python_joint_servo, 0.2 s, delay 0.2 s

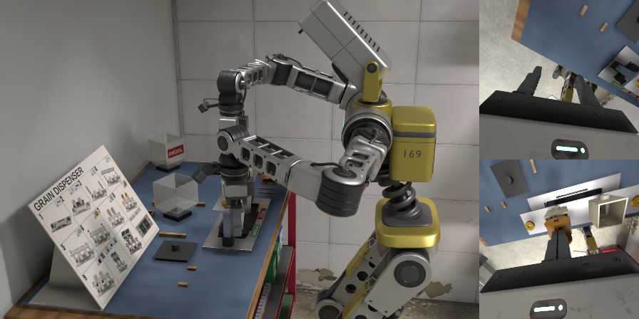R joints 109 2 -91 78 -71 93 -103, 415 65 1035, 0 0 -100, 0 -100 0, 1. L joints 110 84 -98 118 -83 99 -128, 344 369 977, 1 0 -100, 29 -96 0, 66. Torso joints 368. Base. Camera 54 1654 1628, 20 -92 -35, -98 -20 -3
right.servo_j([1.902, 0.031, -1.583, 1.366, -1.246, 1.630, -1.796])
right.gripper.move(0.001)
left.servo_j([1.918, 1.464, -1.713, 2.068, -1.446, 1.727, -2.239])
left.gripper.move(0.066)
torso.move(0.368)
base.move(0.000, 0.000, 0.000)

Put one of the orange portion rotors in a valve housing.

right.servo_j([1.885, 0.035, -1.594, 1.380, -1.260, 1.614, -1.791])
right.gripper.move(0.000)
